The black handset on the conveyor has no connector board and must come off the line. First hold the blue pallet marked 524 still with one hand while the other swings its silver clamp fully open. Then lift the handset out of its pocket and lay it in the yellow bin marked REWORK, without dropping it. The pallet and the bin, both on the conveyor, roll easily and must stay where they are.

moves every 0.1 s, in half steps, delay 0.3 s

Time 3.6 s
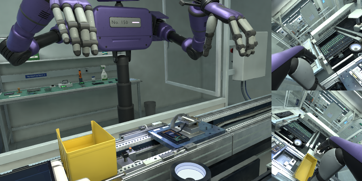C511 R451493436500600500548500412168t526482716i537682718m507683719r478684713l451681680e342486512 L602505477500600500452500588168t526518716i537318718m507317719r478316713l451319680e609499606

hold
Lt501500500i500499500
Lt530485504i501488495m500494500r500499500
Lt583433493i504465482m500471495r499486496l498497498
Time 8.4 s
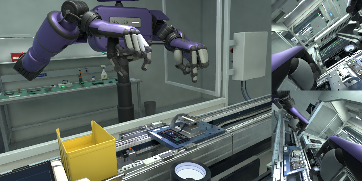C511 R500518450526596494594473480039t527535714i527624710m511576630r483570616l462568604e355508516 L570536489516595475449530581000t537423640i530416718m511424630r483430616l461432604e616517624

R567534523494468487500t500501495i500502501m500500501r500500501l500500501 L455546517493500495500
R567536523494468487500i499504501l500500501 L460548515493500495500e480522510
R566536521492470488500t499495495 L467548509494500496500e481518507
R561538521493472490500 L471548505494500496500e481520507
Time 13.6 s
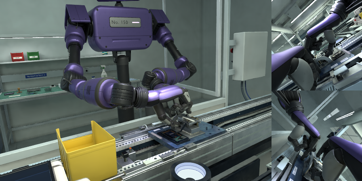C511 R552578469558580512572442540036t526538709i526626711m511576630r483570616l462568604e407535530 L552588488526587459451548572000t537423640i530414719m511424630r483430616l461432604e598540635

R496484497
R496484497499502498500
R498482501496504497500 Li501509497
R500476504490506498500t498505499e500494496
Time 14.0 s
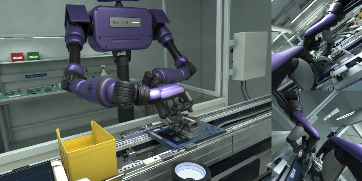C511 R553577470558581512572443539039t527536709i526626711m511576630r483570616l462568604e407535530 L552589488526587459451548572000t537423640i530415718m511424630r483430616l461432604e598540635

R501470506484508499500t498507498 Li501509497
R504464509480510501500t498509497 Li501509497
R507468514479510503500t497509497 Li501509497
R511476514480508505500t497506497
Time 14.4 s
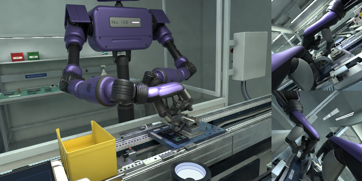C511 R553575469560580507572443539043t528532711i526626711m511576630r483570616l462568604e404536531 L552588488526587459450548572000t537423640i530415718m511424630r483430616l461432604e598540635

R512478512483504506500t498505497 Li501508497
R515474513487502506500
R517474512492500506500
R520478513495498504500 Li501506498
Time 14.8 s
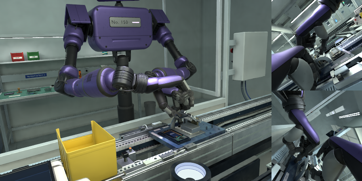C511 R555569471557582490577452541036t526539709i526626711m511576630r483570616l462568604e396538533 L552588488526588460450548572000t537423640i530418717m511424630r483430616l461432604e598540635

R520482513 Li501505498
R518486514t498502499
R514492511
R511496510 Li500503499
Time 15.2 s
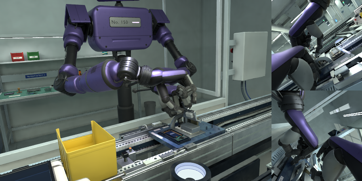C511 R558565472552584485580458543035t526539708i526626711m511576630r483570616l462568604e397536531 L552588488526588460450548572000t537423640i530418717m511424630r483430616l461432604e598540635

R508500507
R505500506t500503500 Li500502499
Li500503499
Rt501501501
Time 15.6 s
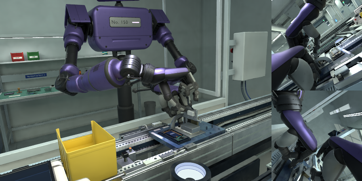C511 R561563474553584486579457544036t525539708i526626711m511576630r483570616l462568604e399536530 L552588488526588460450548572000t537423641i530418717m511424630r483430616l461432604e598540635

Rt502501501 Li500502499
Rt502501500 Li500503499
R492504497503500501500
R479500488504498505500t502501500
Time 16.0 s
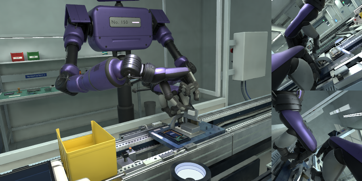C511 R562562474553584485579457544036t525539708i526626711m511576630r483570616l462568604e399536530 L552588488526588460450548572000t537423640i530417718m511424630r483430616l461432604e598540635

R460496477504496509500
R444492463503496512500t500499500 Li500503499
R434494454507496519500
R431498445510494524500
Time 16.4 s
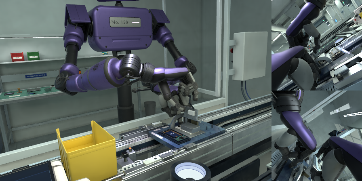C511 R559562473551585487580459544036t527539709i526626711m511576630r483570616l462568604e399535529 L552588488526588460450548572000t537423640i530416718m511424630r483430616l461432604e598540635

R431502436512492530500
R435504434513494536500
R440506436509494538500
R448506443507496537500
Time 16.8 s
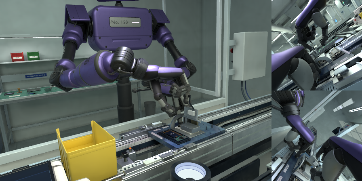C511 R544562463540591493583468546036t527539708i526626711m511576630r483570616l462568604e396527522 L552588488526588459451548572000t537423640i530416718m511424630r483430616l461432604e598540635

R458506454504498531500
R468506462500500527500
R476506474497500521500
R486504485496500515500
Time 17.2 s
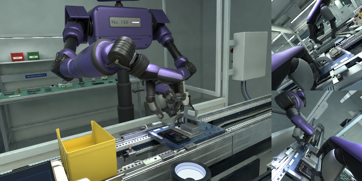C511 R531564450517599502586484548036t527538708i526626711m511576630r483570616l462568604e405511511 L552588488526588459451548572000t537423640i530416718m511424630r483430616l461432604e598540635

R492502493495500509500
R495500498496502506500
hold
R498500501
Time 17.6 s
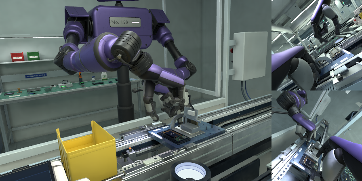C511 R526566445504600503587495548036t527538708i526626711m511576630r483570616l462568604e412502507 L552589488526588459451548572000t537423640i530416718m511424630r483430616l461432604e598540635

hold
Rt500498501i500503501
Rt501486506i499514506 Li501504498
Rt502470510i498536510
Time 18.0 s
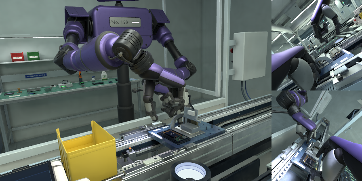C511 R525566444502600502588497548036t527538708i526626711m511576630r483570616l462568604e412501506 L552589488526588459451548572000t537423640i530416718m511424630r483430616l461432604e598540635

Rt501461509i500547506
Rt496462502i502531501
Rt502479499i502518496 Li501508497
Rt500486497i501507498
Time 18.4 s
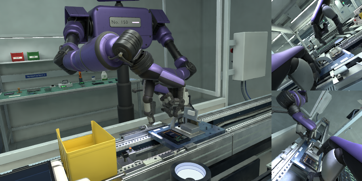C511 R525566444503600502588497548074t528515717i524655720m511576630r483570616l462568604e412501506 L552588488526588459451548572000t537423640i530415718m511424630r483430616l461432604e598540635

hold
Li501509497
hold
Rt499508502i500490502 Li502510497
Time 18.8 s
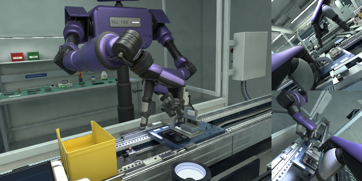C511 R525566444503600502588497548118t528484717i526678719m511576630r483570616l462568604e412501507 L552588488526587459451549572000t537423640i530415718m511424630r483430616l461432604e598540635

R501500502t500517502i500489502
R502502504t500515501i500489501 Li501508497
R504504503t500510500i500488500 Li501506498
R504506503t499509499i499489500
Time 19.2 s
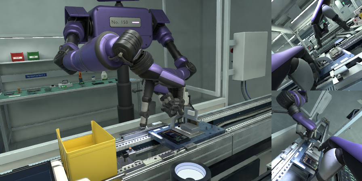C511 R525566444503600502588497548114t526486717i527675719m511576630r483570616l462568604e412501507 L552588488526587459451549572000t537423640i530416718m511424630r483430616l461432604e598540635

R504506503t500511500i500489500 Li501506498
R504506505t500511500i500489500
R504506505t500511500i500489500
R504506505t500510500i500489500
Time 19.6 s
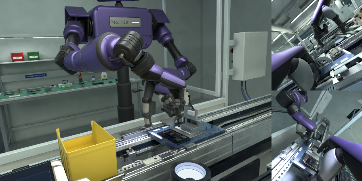C511 R526567445502600502588497548089t526503718i526660720m511576630r483570616l462568604e413502507 L552588488526588459450548572000t537423640i530417718m511424630r483430616l461432604e598540635

R504506505t500510500i500489500 Li501505498
R504504505t500509500i500489500
R504504505t500509500i500488500
R504504505t500509500i500488500 Li500503499
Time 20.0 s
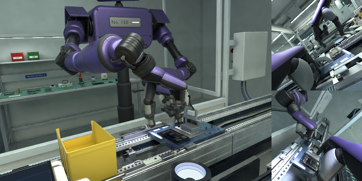C511 R527569445502600502588497548068t527517718i526646720m511576630r483570616l462568604e414502507 L552588488526588459450548572000t537423640i530417718m511424630r483430616l461432604e598540635

R503506505t500509500i500488500 Li500502499
R504506503t500510500i500488500
R504506503t500510500i500494500 Li500502499
R504506505t500510500i500495500 Li500501500
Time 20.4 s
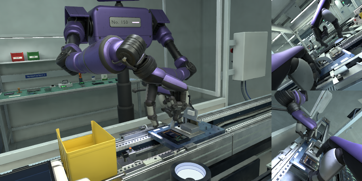C511 R528570446502600502588497548049t527528718i527631720m511576630r483570616l462568604e414503508 L552588488526588460450548572000t537423641i530418717m511424630r483430616l461432604e598540635

R503506505t500502499i500494499m500500499r500500499l501500499
R503506505t501512498i501483497m500500495r500501496l501501497 Li499500500
R504506503t500505499i500496499m500501500r500500499l501500500 Li500501500
R504506503t501513498i501492498m500500497r500501497l500500498
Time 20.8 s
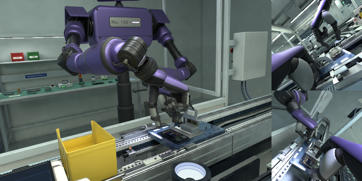C511 R529572447502600502588497548033t526540718i527623720m511576630r483570616l462568604e415503508 L552588488526588460450548572000t537423641i530418717m511424630r483430616l461432604e598540635

R504506503t499497501i498508501m500500503r500500502l500499502
R504506505
R504506505m500500503e539480499
R504506503i500503501m499500501e539478497 Li500504499
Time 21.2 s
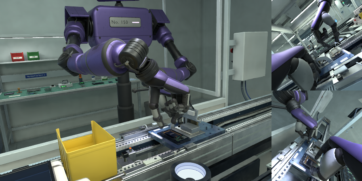C511 R530573447502600502588497548018t527550716i528612718m511576627r483571613l463569602e416504508 L552588488526588459451548572000t537423640i530415718m511424630r483430616l461432604e598540635

R503504501t500499500 Li500505498
R502504504499500498500
R503506505 Li500504499
R503506505 Li500502499
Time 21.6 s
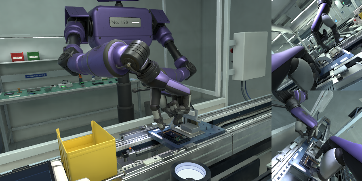C511 R531575448502600502588497548028t526544717i527620719m511576630r483570615l463568604e416504508 L552589488526588459451548572000t537423640i530415718m511424630r483430616l461432604e598540635

R504506505
R504506505i501500500m499500500
R504506503 Li500502499
R504506503 Li500501500
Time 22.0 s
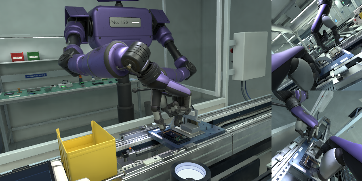C511 R532576448503600501588497548028t526544717i527620720m510576630r483570615l463568604e416505509 L552588488526588459450548572000t537423640i530415718m511424630r483430616l461432604e598540635

R504506505
R504504505m499500500 Li500503499
R502502504 Li501509497
R501502502 Li501510497
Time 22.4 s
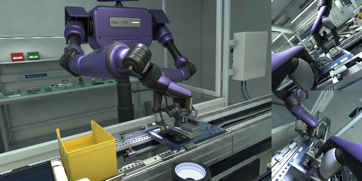C511 R533578449503600502588497548028t526544717i528620720m510576630r483570615l463568604e417505509 L552589488526588459451548572000t537423640i529412719m511424630r483430616l461432604e598540635

R501502502m499500500 Li501509497
Li502510496
Ri500500499 Li501508497
Ri501500500 Li501505498
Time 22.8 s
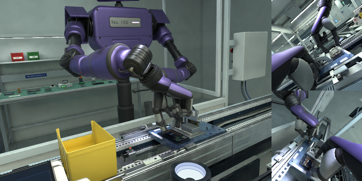C511 R534579449503600501588497548028t526544717i529620720m509576630r483570615l463568604e418505509 L552589488526588459451548572000t537423640i530414719m511424630r483430616l461432604e598540635

Ri501501500m499500500 Li500504499
Ri501501500
Ri501501500m499500500 Li500503499
Li500503499
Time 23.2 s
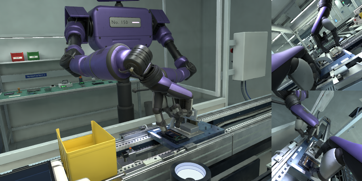C511 R534579449503600501588497548028t526544717i530620719m508576630r483570615l463568604e418505510 L552588488526588460450548572000t537424641i531419717m511424630r483430616l461432604e598540635

Ri501500500m499500500
R501500502 Li500503499
hold
hold
Li500502499
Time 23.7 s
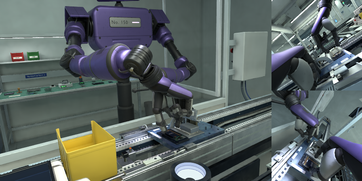C511 R534579449503600501588497548028t526544717i532621719m507576630r483570615l463568604e418505510 L552588488526588459450548572000t537423640i530418718m511424630r483430616l461432604e598540635

R498500501
R499506503500498500500
R500514504 Li499500500
R500516504m499500500
R498516501
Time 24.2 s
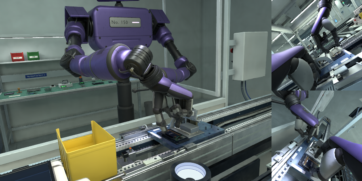C511 R534579449503600501588497548028t526544717i532620719m507576630r483570615l463568604e418505510 L552588488526588459450548572000t537423640i530418717m511424630r483430616l461432604e598540635

R498512501
R498508501i500501500 Li500501500
R498504501
R498502501m499500500
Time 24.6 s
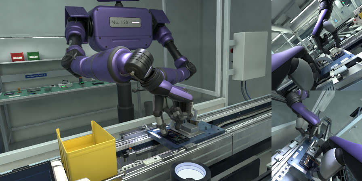C511 R534583450503600502587497549028t526544717i533620719m506576630r483570615l463568604e419506510 L552588488526588460450548572000t537423640i530417718m511424630r483430616l461432604e598540635

Ri501500500
Ri500499500 Li501505498
Ri499499500 Li501506498
Ri497499500m499500500
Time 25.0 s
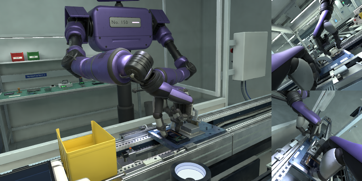C511 R534584449503600502587497549029t526544717i533621719m506576630r483570615l463568604e420507511 L552589488526588459451548572000t537423640i530413719m511424630r483430616l461432604e598540635

hold
R498500501i497499500 Li501507498
R498502501i497499500
R501504502m498500501 Li501508497
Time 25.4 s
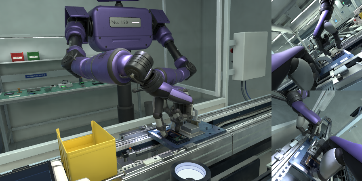C511 R534584450503600502587497549029t526544717i533621720m506576630r483570615l463568604e419507511 L552589488526587459451548572000t537423640i530413719m511424630r483430616l461432604e598540635

R501504502i496498499
Rt501505499i499497498m500501499r500500499l501501499
Ri499497499m501501496r499500497l501501497 Li500503499
Rm502501496r499501495l501501496
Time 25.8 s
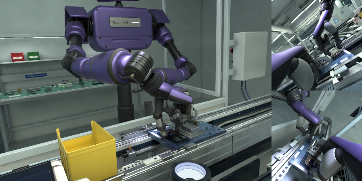C511 R534585450503600502587497549028t526544717i532621720m505575629r483570615l463568604e420507511 L552589488526588459451548572000t537423640i530415718m511424630r483430616l461432604e598540635

R498502501i498498500m502500496
Ri497497500m502500498l500500498
Rm502500499r500500499
Ri498497499 Li500502499
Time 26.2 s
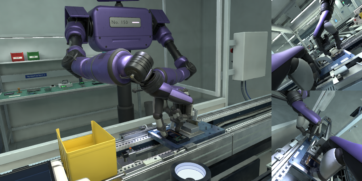C511 R534585450503600502587497549027t526545717i532621719m506576626r482571612l463569601e420507511 L552588488526588460450548572000t537423641i530418717m511424630r483430616l461432604e598540635

Rt500504500m501500500
Ri499497499
Rm501500500 Li499500500
hold
Ri499498500
Li500501500
hold
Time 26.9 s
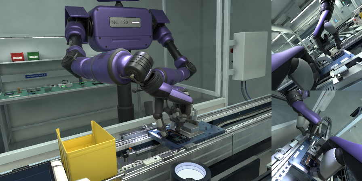C511 R534585450503600502587497549026t526545717i528620719m510576624r482571610l462569600e420507511 L552588488526588460450548572000t537423641i530418717m511424630r483430616l461432604e598540635

Rt501504499i499496499m501501500
hold
Li501505498
R499498503
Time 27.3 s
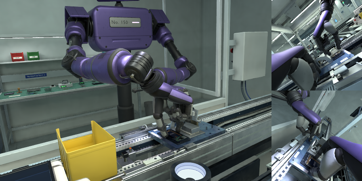C511 R534585449503600502587497549026t525546717i528621719m510576624r482571610l462569600e420507511 L552589488526588459450548572000t537423640i530414719m511424630r483430616l461432604e598540635

R499500503 Li501506498
hold
Ri500498500
Li501507498
hold
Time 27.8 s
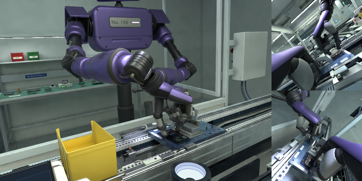C511 R534584450503600501587497549024t526547717i527619718m511576623r482571610l462569600e419507511 L552588488526587459451548572000t537423640i530414718m511424630r483430616l461432604e598540635

hold
Rt501503500
hold
hold
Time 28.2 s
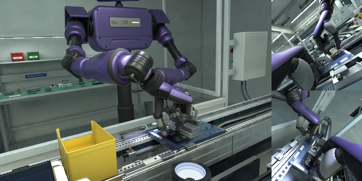C511 R534584450503600501587497549024t526547717i527618718m511576623r482571610l462569600e419507511 L552589488526587459451548572000t537423640i530416718m511424630r483430616l461432604e598540635

hold
Ri500497500
hold
hold
hold
Rt500504500
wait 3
R500502500
hold
Rt501504499i500496500
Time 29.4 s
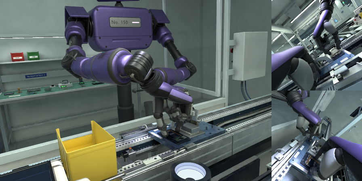C511 R534584450503600501587497549022t526548718i527618719m511576623r482571610l462569600e419507511 L552589488526588460450548572000t537423640i530416718m511424630r483430616l461432604e598540635

R499502503t500505499i500496500
Rt500506498i500495499r500501499
Rt500507499i500494499m500500499l501501499
Ri501493499r500501498
Rt501506499m500500498l501500498
Rt501505499i501492498r500500498
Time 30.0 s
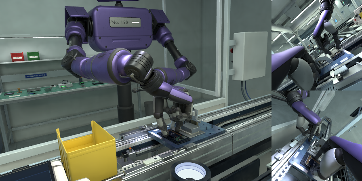C511 R534584449503600501587497549019t526551717i527616719m511576623r483571610l462569600e419507511 L552589488526588460450548572000t537423640i530416718m511424630r483430616l461432604e598540635

Rt501505499i501492498l501500499
Rt501506499i501491498m500500499l500501499
Rt501507498i501490497m500500498r500501499
Rt501508498i501489497r500501498l500500499
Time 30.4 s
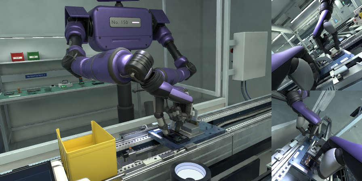C511 R534584449503600501587497549014t527555716i527615719m512576621r483571607l463570597e420507511 L552589488526588460450548572000t537423640i530417718m511424630r483430616l461432604e598540635

R498502501t501509498i501488497l501500499
R498498501
R498492501500500500500t501511497i501486496m500500498r499500499l501501499
R498484501
R498476501t502513496i502485496r500501498l500500498
R498470501
R498464501t501515496i502484496m499501498r500501498
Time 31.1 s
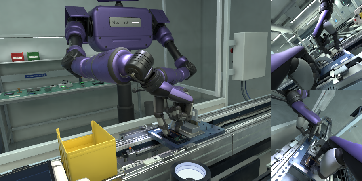C511 R534584450502600501587497549014t526555717i527614719m512576619r483572606l463571596e420506510 L552589488526588460450548572000t537423640i530417718m511424630r483430616l461432604e598540635

R501460502t501516495i502483495l501501499 Li500504498
R501458502 Li500503498
R501464502t501518495i502482495m500500499r500500499l501501499 Li500502499
R500478500t502519495i503481495m500500499r500501498 Li500499500
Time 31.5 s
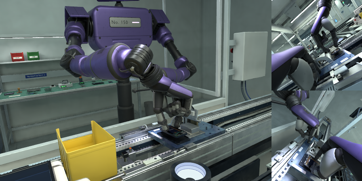C511 R534578449502600501587497549015t527554717i527613719m512577617r483573604l462571594e418505510 L552589488526588460450548572000t537423640i530417718m511424630r483430616l461432604e598540635

Rt502520494i503480494m500500498
Li499497501
Rt502522493i503478493r499500499l500500499 Li499496501
R498494501 L502520504i499495501
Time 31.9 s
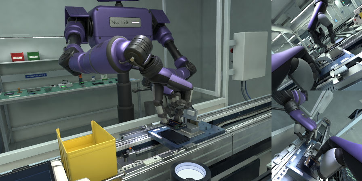C511 R534571450503600501587497549015t527554717i527613719m511577615r483573602l462572593e417504508 L552589488526588460450548572000t537424641i530418717m511424630r483430616l461432604e598540635

R492482497t502524493i503477493m500501499r499501498l500501498 L504516503
R484468490i502476492m500501498r500501498 L504512503i499494501
R473450482t502525492i502475492 L502504504i499493502
R463436478 L502496504i498492502
